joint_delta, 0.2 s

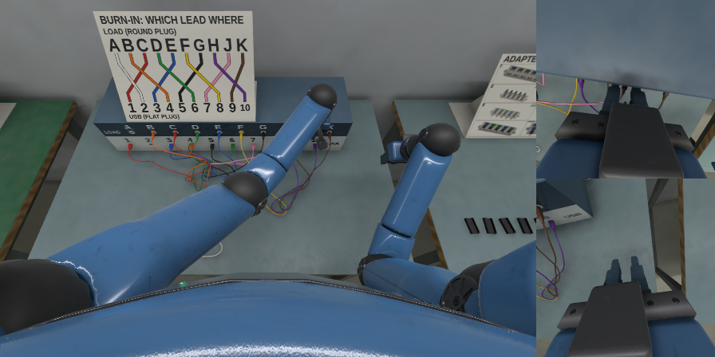R joints 24 9 118 9 -106 -20, 503 -367 161, 37 0 -93, 0 -100 0, 21. L joints -36 45 54 -8 -87 35, 624 -135 124, 25 0 -97, 0 -100 0, 22. Torso joints 696. Base. Head 0 62. Camera 95 0 803, 47 0 -88, 0 -100 0

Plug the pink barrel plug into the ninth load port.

R500500499500500500500 L500501496500502500504 E499500
